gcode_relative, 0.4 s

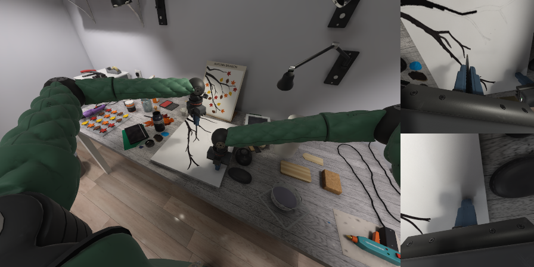R 576 103 789, 0 0 -100, -6 -100 0, 0. L 732 282 922, -1 1 -100, -50 -87 0, 7. Base. Head 21 41. Camera 142 34 1402, 70 27 -66, 35 -94 0

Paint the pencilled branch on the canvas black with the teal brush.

T1 G91 G1 X0.1 Y-0.3 Z0.0 A0.0 B0.0 C0.0 S0.5
T2 G91 G1 X27.3 Y-62.2 Z-8.9 A0.3 B0.1 C-2.4 S0.0
